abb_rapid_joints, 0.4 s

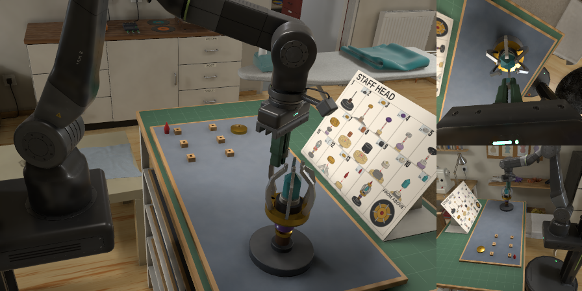R joints 24 30 75 0 75 35, 494 -266 1102, 0 0 -100, -86 -52 0, 5. Torso joints 490. Base. Camera 146 -908 1539, 28 82 -50, 95 -30 4
MoveAbsJ [24.1,29.7,75.5,-0.1,74.9,34.8], vmax, fine, tool0;
g_MoveTo 5.1;
Set_torso [489.7];
Set_base [0.0,0.0,0.0];

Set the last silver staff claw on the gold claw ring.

MoveAbsJ [24.2,30.2,76.1,-0.1,73.8,34.7], vmax, fine, tool0;
g_MoveTo 0.2;
